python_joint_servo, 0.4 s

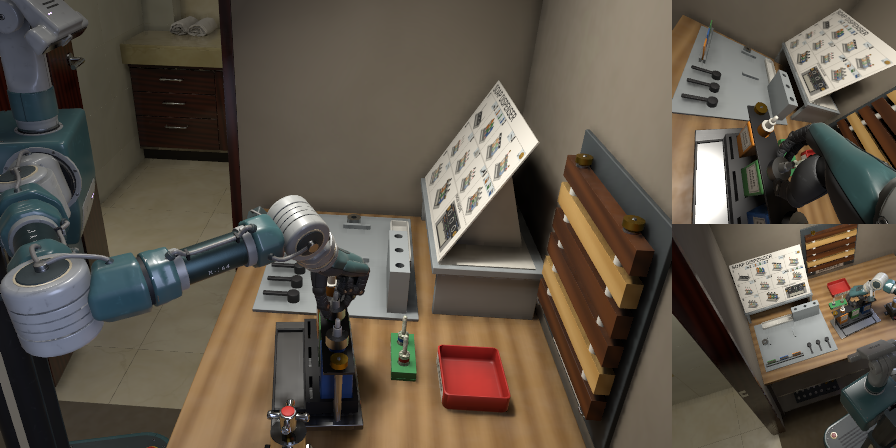R joints 101 75 -95 97 106 -60 -22, 542 -317 151, 0 0 -100, 77 64 0, 28, tips 11 26 124, 24 68 125, 7 70 125, -10 42 56, -22 41 51. Torso joints 652. Base. Camera 375 -1135 750, 18 86 -47, 98 -19 2
arm.servo_j([1.756, 1.314, -1.663, 1.685, 1.852, -1.040, -0.378])
arm.gripper.move(0.028)
arm.move_thumb(0.011, 0.026, 0.124)
arm.move_index(0.024, 0.068, 0.125)
arm.move_middle(0.007, 0.070, 0.125)
arm.move_ring(-0.010, 0.042, 0.056)
arm.move_little(-0.022, 0.041, 0.051)
torso.move(0.652)
base.move(0.000, 0.000, 0.000)

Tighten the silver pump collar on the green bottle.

arm.servo_j([1.757, 1.318, -1.666, 1.695, 1.827, -1.029, -0.332])
arm.gripper.move(0.012)
arm.move_thumb(0.022, 0.050, 0.117)
arm.move_index(0.022, 0.058, 0.123)
arm.move_middle(0.006, 0.057, 0.121)
arm.move_ring(-0.010, 0.043, 0.056)
arm.move_little(-0.022, 0.042, 0.051)
